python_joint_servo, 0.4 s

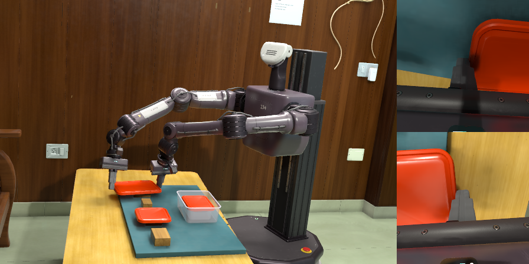R joints 91 17 -131 38 -38 42 -133, 708 -198 55, 16 33 -93, 99 -8 15, 0. L joints 86 -8 -105 59 -57 12 66, 496 -177 53, -4 -34 -94, 100 -8 -1, 0. Torso joints 363. Base. Camera 1407 1639 751, -50 -84 -21, -87 49 9
right.servo_j([1.590, 0.291, -2.291, 0.664, -0.670, 0.727, -2.327])
right.gripper.move(0.000)
left.servo_j([1.495, -0.145, -1.827, 1.032, -1.003, 0.212, 1.158])
left.gripper.move(0.000)
torso.move(0.363)
base.move(0.000, 0.000, 0.000)

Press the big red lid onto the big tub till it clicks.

right.servo_j([1.669, 0.324, -2.286, 0.743, -0.721, 0.736, -2.325])
right.gripper.move(0.003)
left.servo_j([1.552, -0.127, -1.784, 1.071, -1.057, 0.222, 1.179])
